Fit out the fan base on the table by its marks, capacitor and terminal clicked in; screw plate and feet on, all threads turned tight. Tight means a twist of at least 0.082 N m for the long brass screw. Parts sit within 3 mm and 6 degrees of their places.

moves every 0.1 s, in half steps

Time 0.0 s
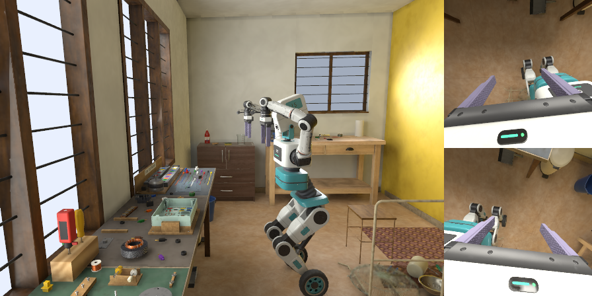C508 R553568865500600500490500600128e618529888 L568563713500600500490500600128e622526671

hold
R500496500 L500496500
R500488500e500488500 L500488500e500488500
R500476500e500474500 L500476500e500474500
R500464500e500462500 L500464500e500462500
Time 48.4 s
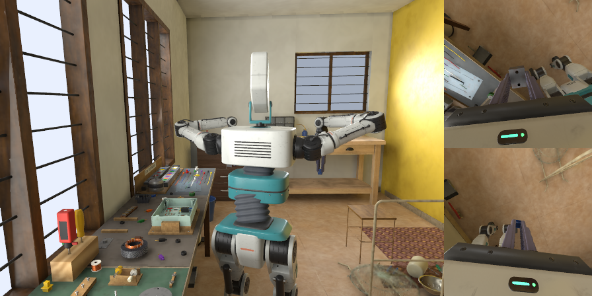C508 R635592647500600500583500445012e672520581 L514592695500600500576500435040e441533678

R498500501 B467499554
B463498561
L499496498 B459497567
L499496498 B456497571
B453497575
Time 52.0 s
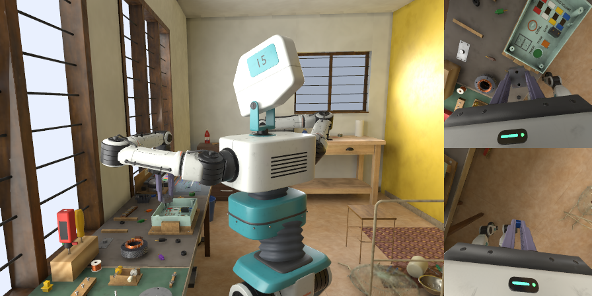C508 R549592617500600500593500537012e624520610 L438599556500600499578501562040e414534485

L491518532502464499500
L491518532500464500500e503496524
L491520532500464500500
L493518531501464502500
L493520531500464500500
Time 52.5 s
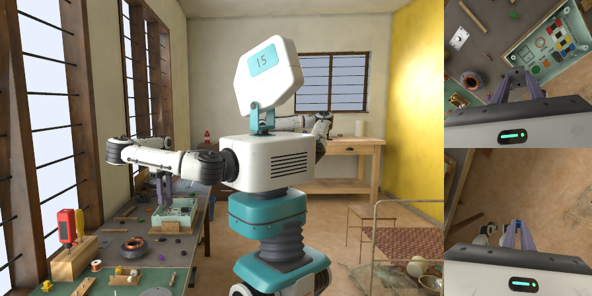C508 R549592617500600500593500537012e624520610 L435605565500600499553501585040e415535493

L491520532502464499500
L491518532502464499500
L491518532501464502500
L491520532501464502500
L492520530500466500500
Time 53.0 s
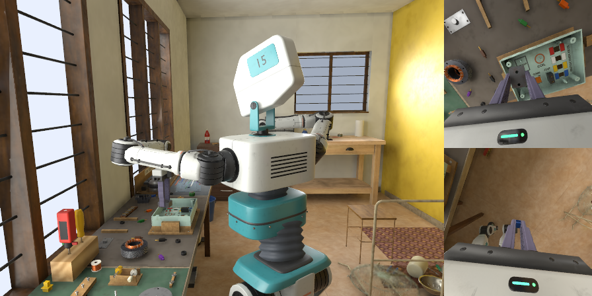C508 R549592617500600500593500537012e624520610 L433611574500600500521500598040e416537501

L495520525500470500500
L495518518502480499500e505502515
L497516511502488499500
L499510504
L500508500
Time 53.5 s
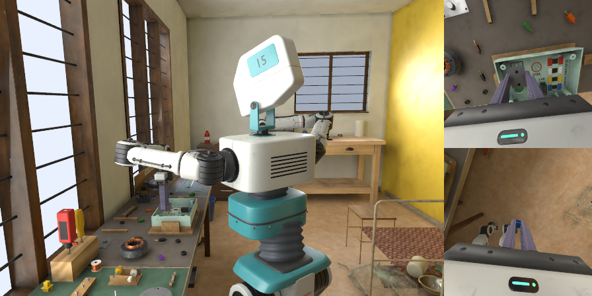C508 R549592617500600500593500537012e624520610 L432616578500600500503500600040e417539505

hold
L500500500
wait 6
L501496502
hold
hold
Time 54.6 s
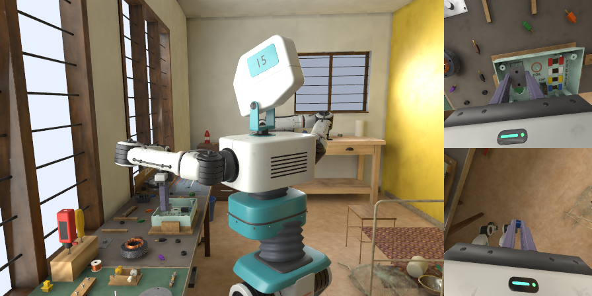C508 R549592617500600500593500537012e625520610 L432617578500600500504500600040e417539505

L500498500
hold
L500502500
L499508498
L499516498
L499522498
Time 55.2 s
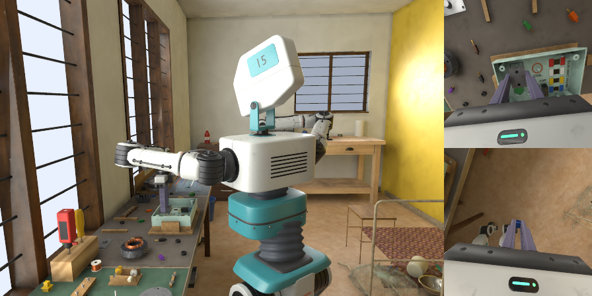C508 R549592617500600500593500537012e625520610 L432620578500600500504500600040e417540505

L499522498
L500518500
L500514500501498502500
L500512500
L502514499500500500500
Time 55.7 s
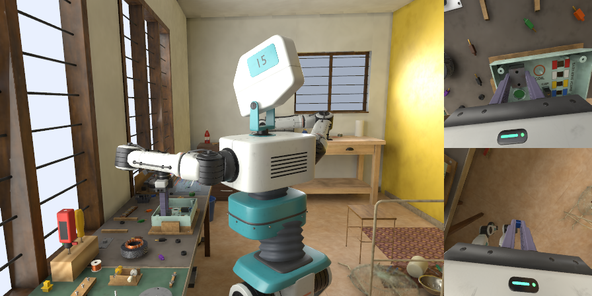C508 R549592617500600500593500537012e625520610 L432625578500600500503500600040e417542505

L500514500
L500516500
L500512500
L500510500
L500506500
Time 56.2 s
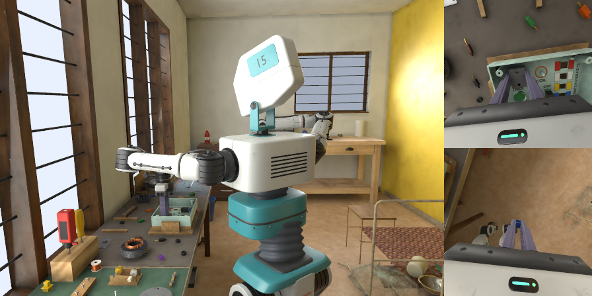C508 R549592617500600500593500537012e625520610 L432629578500600500503500600040e417544506

hold
hold
L500500500500500500510
L500500500500500500508
hold
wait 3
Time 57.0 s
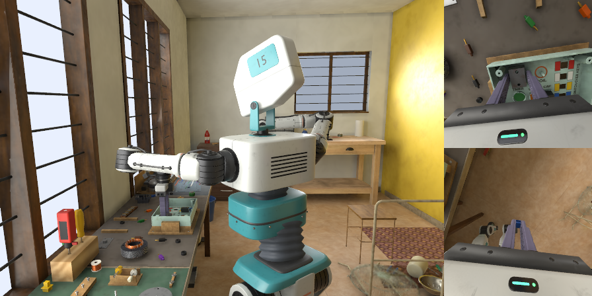C508 R549592617500600500593500537012e624520610 L432629578500600500503500600048e417545506

R492502500500498500500 L500496500
R477504499501492502500 L500486500
R451510496502482501500 L500468500
R425516496505472503500 L499452498e500470494
R406518495506466505500 L496444487499504498500e497466482
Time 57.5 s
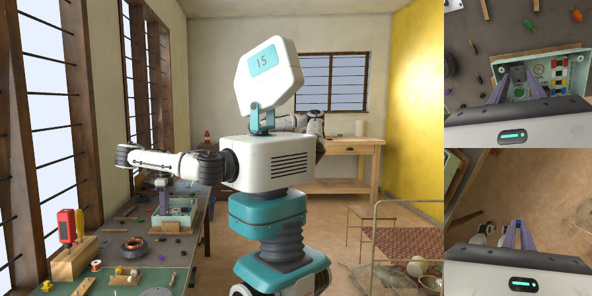C508 R537595616499600502586500551012e615518613 L431621577500600500503500600048e417541505

R398520494506464505500 L493448469498508499500e491476465
R393520493506464505500 L487458445499514496500
R391522493506462506500e407500512 L480470420498520494500
R391522493505462509500e410504507 L475476405498524494500
R393522493504462507500 L475482399496524495500
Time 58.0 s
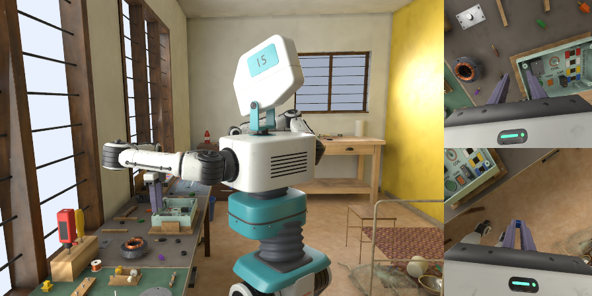C508 R508600614493600505563501578012e589517617 L427612558503600499520500598048e413537487

R391522493504462507500 L475482397496524493500
R391520493504462507500 L475482397496526493500
R391520493505462509500 L475482397496526495500
R391520493505462509500e418528483 L473480397496526495500
R394522495505462509500e420528478 L472482396496526493500
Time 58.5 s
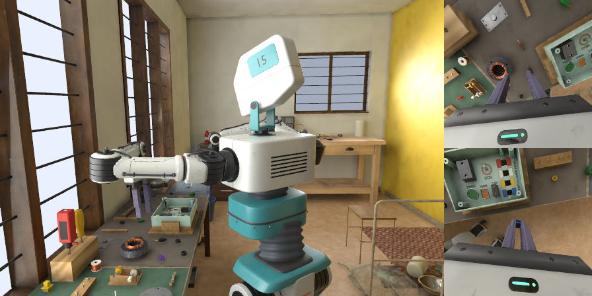C508 R479606612486599504532501595012e564525615 L420606530508600496543500590048e415541460

R398520494502464508500e421534474 L472486396496526493500
R406518493502466508500 L474490395494526495500
R417518496502470508500 L474492395494526495500
R437516498502478506500 L472496396494526495500
R458516500501486504500 L470498394493524496500
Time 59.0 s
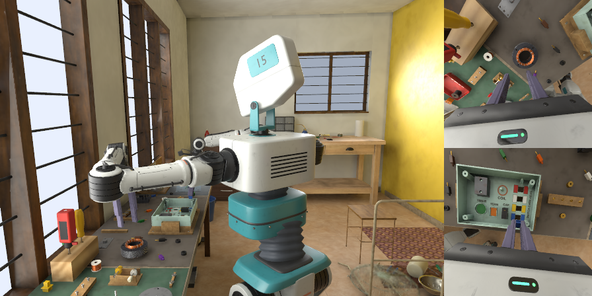C508 R457612610480598500505501600012e546535608 L413604501512599490564500577048e424547438

R477514501503492503500 L472500394493524496500
R492512502 L472500394493526496500
R501508502 L472500394494526495500
R501506502 L472500396494526495500e541502456
L472500394493526496500e542484458
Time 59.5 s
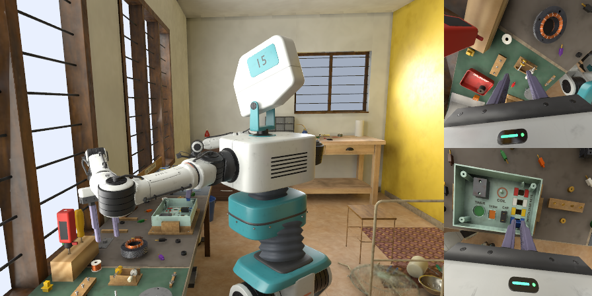C508 R455614610479598501503500600012e544538607 L405604473513598483580500560048e436551424

L472500394493526496500e542470460
Re500498500 L470504396493526498500e543460464
L470512396493528498500e544454468
L471520398493528498500e540448475
L471524398494526500500e536458481
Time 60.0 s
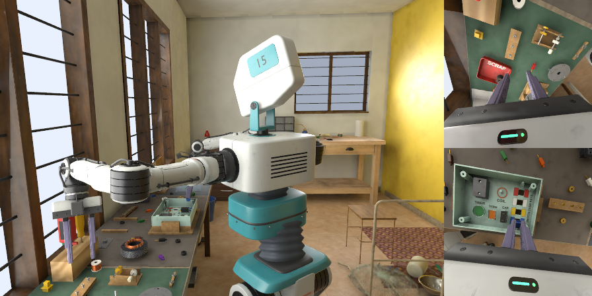C508 R455614610479598501503500600012e544538606 L397607444510596474592500538048e447541414

L471526398494526500500e534480481
L471528398494526500500
L471528398494526500500
L471528398494526500500
L470528402494526500500
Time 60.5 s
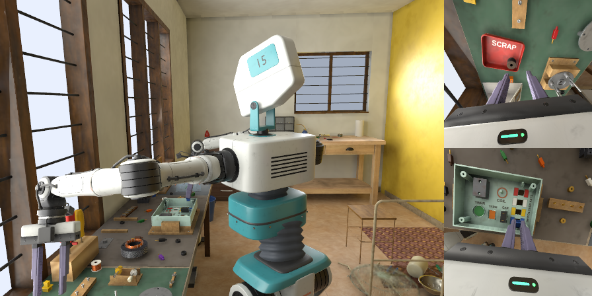C508 R455614610479598501503500600012e544537607 L390614419505595468598501517048e454537411

L473528406494524500500
L476524413494522500500e505506496
L478522427494520500500e505510496
L481520445496516501500
L489520466496510501500
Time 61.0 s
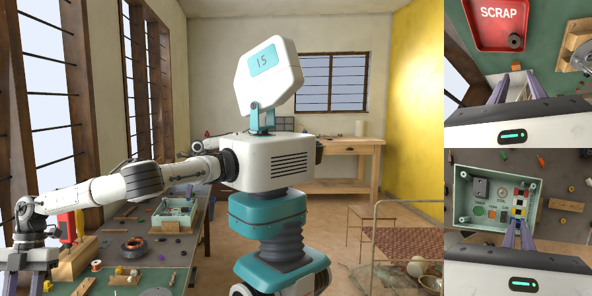C508 R455614610479598501503500600012e544537607 L384621396499593463600500498048e456538410

L495516483
L496512495
L499508498
L500504500
L501502502
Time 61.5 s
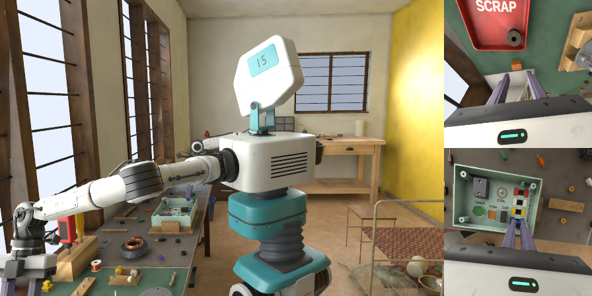C508 R455614610479598501503500600012e544538606 L383624395498593462600500496048e455539410

hold
hold
hold
R500506500 L500506500500502500500
R501512498498500501500 L498516499
R501524498 L498528499
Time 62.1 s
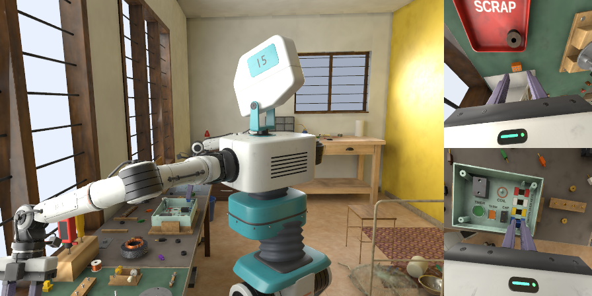C508 R455616610479598500503500600012e544538607 L383626395498593462600500496048e455539410

R502536499 L498538501502500499500
R502542499e496516499 L498544501
R500538500 L498542501500502500460
R500528500 L500526500500502500460
R500520500 L500510500500500500460
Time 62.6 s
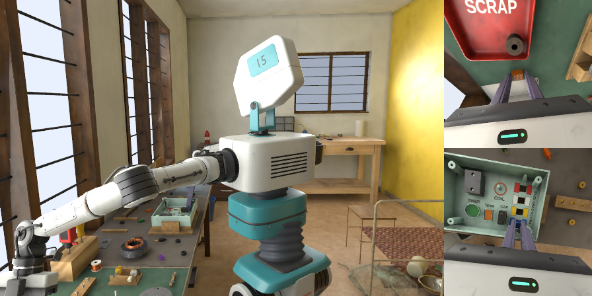C508 R456625610479598500503501600012e543543607 L383635395498593463600500495037e452542412

R500514500 L500502500500500500463
R500514500
R500514500
R502514499
R502508499
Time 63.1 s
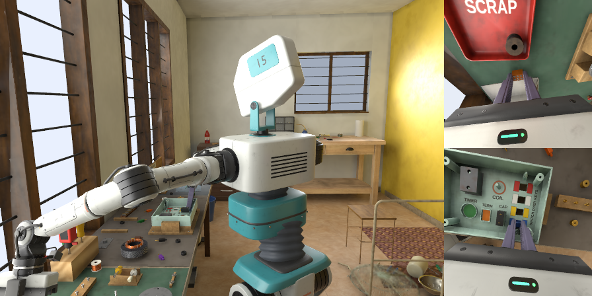C508 R455629610479598500503500600012e543545607 L383636395498593463600500495029e452542412

R502504499
R502504499
hold
hold
R502500499499500498510
R502500499499500498508
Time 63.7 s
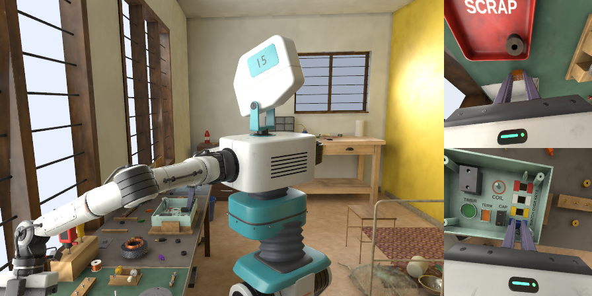C508 R455629610479598500503500600012e543545607 L383636395498593463600500495029e452542412

hold
R500500500
R498498501 L500500500
R498490499 L501492502
R500476500 L501478504
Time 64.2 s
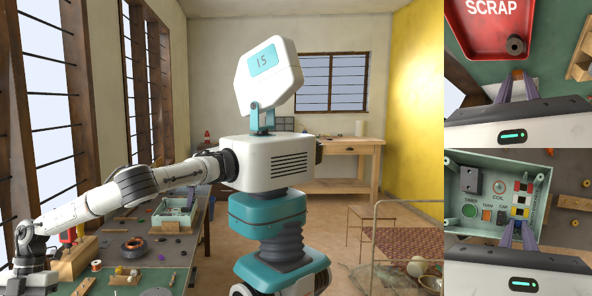C508 R455628610479598500503501600020e543545606 L383634395498593463600500495029e452542412

R502458501 L505462517
R504444501500502500509e505464503 L512452534
R519442500499504498500e519456509 L521448554500498500500e519484492
R540448502499504498500 L527446573e517488493
R567458507499508496500 L531446582e510486497
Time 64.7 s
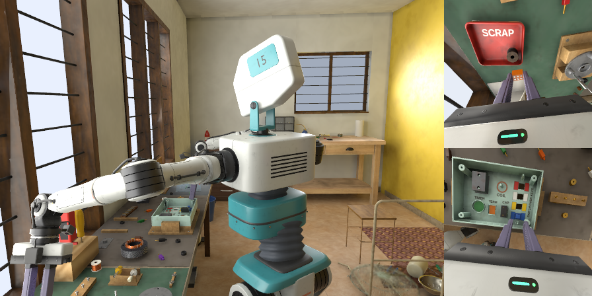C508 R462614610480598501506500600029e548536609 L387621409498593463600501495029e456538410

R588466509498512494500 L533450586e506492498
R600472507498514492500 L533458588
R605474508500514492500 L532468591
R605476510500514492500 L534482596
R607476509498514492500e586472515 L534492598
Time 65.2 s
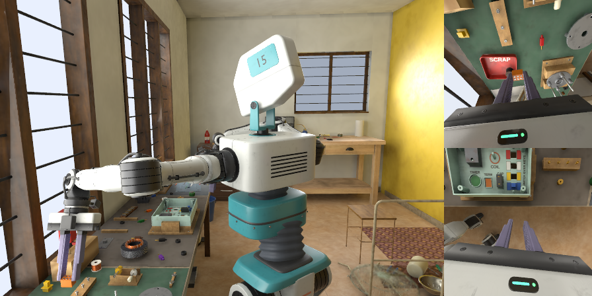C508 R489606612486599503519500598029e570526617 L397612434498593462600500495029e455536411

R607476509497514490500e586472509 L534498598
R607474509497514490500e585478505 L536500598
R607474509497514490500e589484502 L537500600
R607476509498514492500e591488497 L537500600
R607476507498514492500e592496493 L535500600
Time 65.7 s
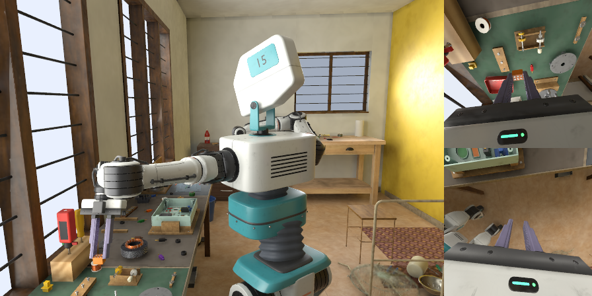C508 R518599615492600503532500595029e595521618 L406612461498593463600500495029e442539418

R607476507495514491500e590498487 L535502600
R603476508495514491500e586500482 L535500600
R599476509498512492500 L534500598
R588478507498510492500 L536500598
R573484505498510492500 L537500600
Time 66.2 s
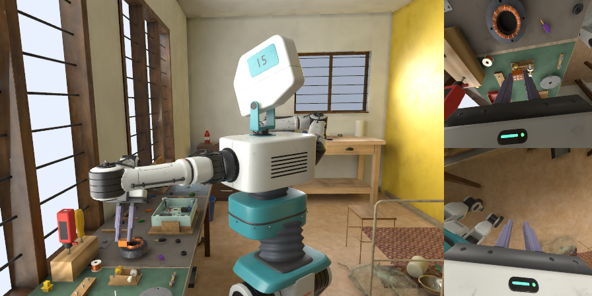C508 R544593616498600500542500591029e618522614 L416612488498593463600500495029e425546436

R549490504 L535500600500498500500
R530492503499504496500 L535500600
R515496502 L535502600
L534502598502500499500e473514602
L536500598e480498600
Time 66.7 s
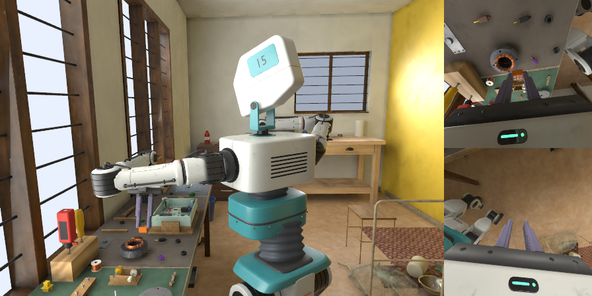C508 R549592617500600500545500589029e624524611 L425612515498593462600500496029e414552464

L537498600e487482607
Re498496499 L537500600e495470606
Re498494499 L535500600e504462603
L535500600e513456605
L534502598e523454602
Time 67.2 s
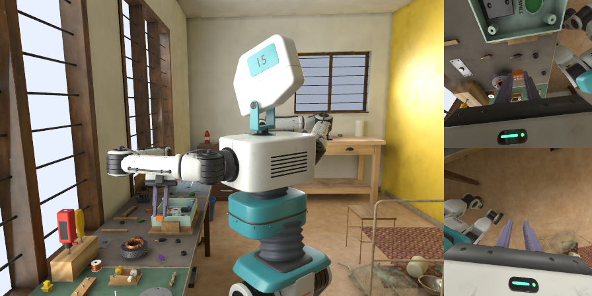C508 R549591617500600500545500589029e624523611 L435612542499593462600500496029e414544494

L534500598e530468599
L534498598
L535500600502498499500
L536502598
L536502596
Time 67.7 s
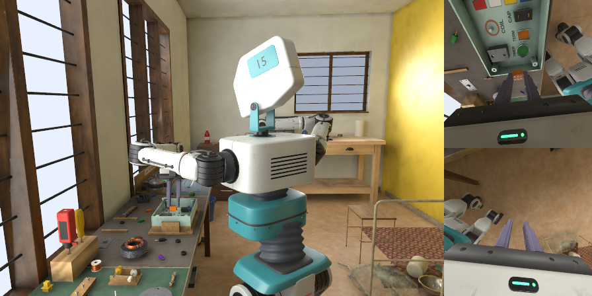C508 R549591617500600500545500589029e624524611 L445612569499593462600500498029e424541520

L532502591
L528502577
L521504561e550500554
L515510541
L508512525
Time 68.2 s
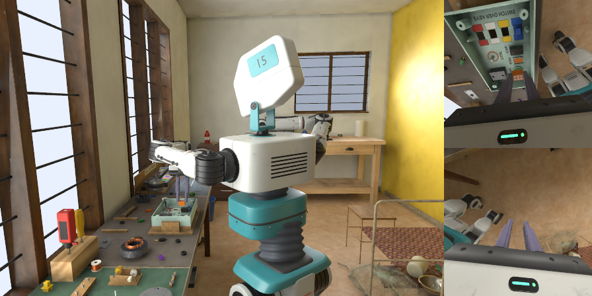C508 R549592617500600500545500589029e624523611 L451613586499593463600500497029e439543537

L503512510
L501510502
L500506500
L500504500
hold
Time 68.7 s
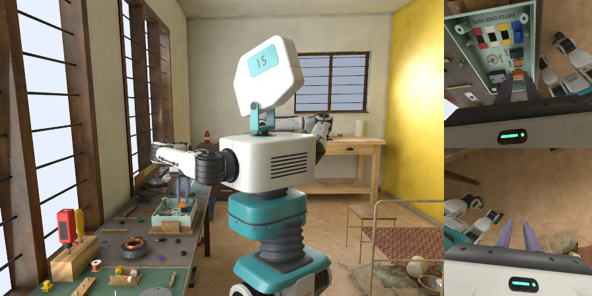C508 R549592617500600500545500589029e624523611 L451615587499593463600500497029e440544538

hold
hold
L500504500
L502512499
L504524499
L506534498500502500500
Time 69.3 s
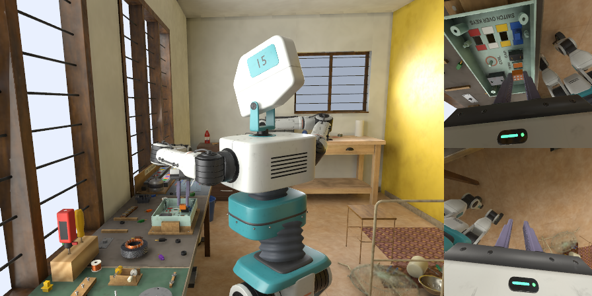C508 R549592617500600500545500589029e624523611 L452618587499593463600500497029e440545538

L504536499
L502534499
L500526500
L500520500
L500514500
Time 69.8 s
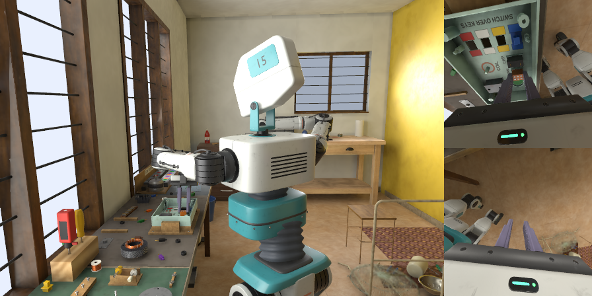C508 R549592617500600500545500589029e624523611 L452626587499593463600500496029e441550539

L499514498
L499514498
L499516496
L499522496
L499528496
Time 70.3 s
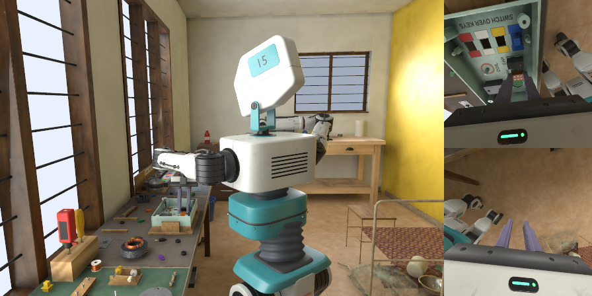C508 R550591617500600500545500589029e624523611 L452627587499593463600500497029e441551539

L498530494
L498532494
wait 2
L498530494
L499526496
L499520496
L499514498
L499512498
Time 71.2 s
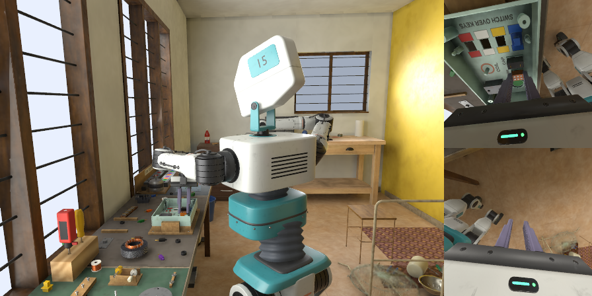C508 R550592617500600500545500589029e624523611 L452627587499593463600500497029e441551539

L499508498
hold
hold
L499506498
L499504498
L499502498
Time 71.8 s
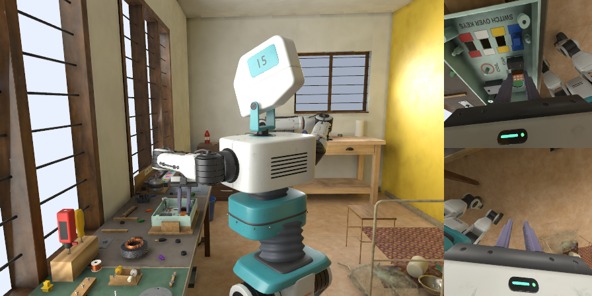C508 R549591617500600500545500589029e624523611 L452627587499593463600500497029e441551539

L499498498
hold
L499496498
hold
hold
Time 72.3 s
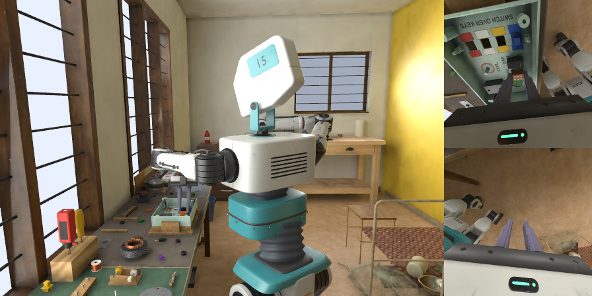C508 R549591617500600500545500589029e624523611 L452626587499593463600500497029e440551539

hold
L499494498
L499488498
L500480500e501480502
L501472502e501478502
L501466502
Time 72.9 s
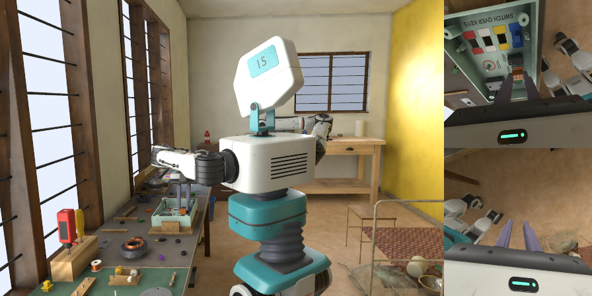C508 R549591617500600500545500589029e624523611 L452622587499593463600500496029e440548539

L499466498
L499466498
L499468498
L499480498
L498492499
